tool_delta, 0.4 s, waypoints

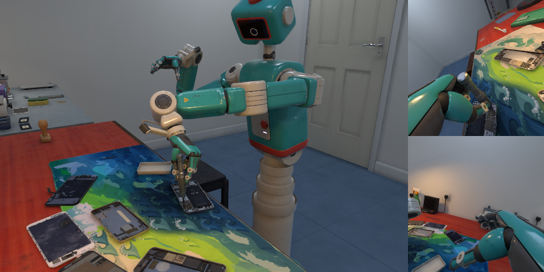R -113 110 934, -4 60 -80, -86 -43 -28, 63, tips 10 -8 81, 14 69 82, 3 70 83, -8 70 80, -19 69 68. L -45 278 567, -14 93 -33, -86 5 50, 5, tips 11 -20 81, 11 -40 83, 4 -30 43, -6 -28 37, -14 -27 35. Camera 1108, 0 31 95, 100 1 0

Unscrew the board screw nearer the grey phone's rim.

R500500500500500500500 L502500497500500501495t501491497i501510496r500500500l500500500
